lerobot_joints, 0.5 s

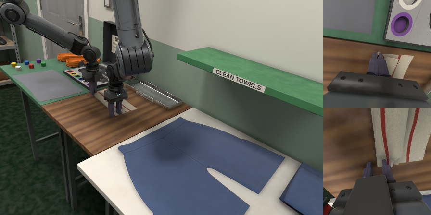R joints 1 21 -59 85 -27 -65 -2, 211 -67 836, 0 0 -100, 100 -3 0, 30. L joints -14 21 -29 89 -24 -64 -36, 245 174 838, 1 -1 -100, 100 -3 1, 4. Torso joints 697. Base. Camera -375 -827 1426, 67 55 -49, 68 -72 12
{"right_j1.pos": 1.0, "right_j2.pos": 20.8, "right_j3.pos": -59.5, "right_j4.pos": 84.9, "right_j5.pos": -27.4, "right_j6.pos": -64.8, "right_j7.pos": -2.2, "right_grip.pos": 32, "left_j1.pos": -14.4, "left_j2.pos": 20.8, "left_j3.pos": -29.5, "left_j4.pos": 89.4, "left_j5.pos": -23.8, "left_j6.pos": -63.9, "left_j7.pos": -35.7, "left_grip.pos": 5, "t1.pos": 696.9, "forward.pos": 0.0, "left.pos": 0.0, "turn_left.pos": 0.0}

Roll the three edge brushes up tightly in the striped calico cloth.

{"right_j1.pos": 1.9, "right_j2.pos": 20.3, "right_j3.pos": -59.5, "right_j4.pos": 83.1, "right_j5.pos": -27.1, "right_j6.pos": -63.6, "right_j7.pos": -2.7, "right_grip.pos": 9, "left_j1.pos": -14.5, "left_j2.pos": 20.9, "left_j3.pos": -29.5, "left_j4.pos": 89.5, "left_j5.pos": -23.8, "left_j6.pos": -64.0, "left_j7.pos": -35.7, "left_grip.pos": 3, "t1.pos": 696.2, "forward.pos": -0.1, "left.pos": 0.0, "turn_left.pos": 0.0}
